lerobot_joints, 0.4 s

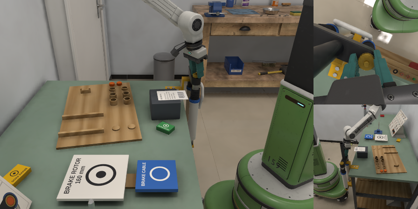R joints 48 86 131 115 -65 -42 -2, 238 -306 109, -24 -4 -97, -16 99 0, 30. Torso joints 596. Base. Camera 840 590 558, -36 -79 -49, -91 42 0
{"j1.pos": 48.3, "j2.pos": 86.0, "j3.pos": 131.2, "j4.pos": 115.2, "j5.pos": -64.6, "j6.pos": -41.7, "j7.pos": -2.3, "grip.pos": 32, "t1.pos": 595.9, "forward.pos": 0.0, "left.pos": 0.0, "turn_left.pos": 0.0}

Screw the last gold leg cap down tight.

{"j1.pos": 48.2, "j2.pos": 86.0, "j3.pos": 131.3, "j4.pos": 115.0, "j5.pos": -64.8, "j6.pos": -41.6, "j7.pos": -2.1, "grip.pos": 44, "t1.pos": 595.9, "forward.pos": 0.1, "left.pos": 0.0, "turn_left.pos": 0.0}
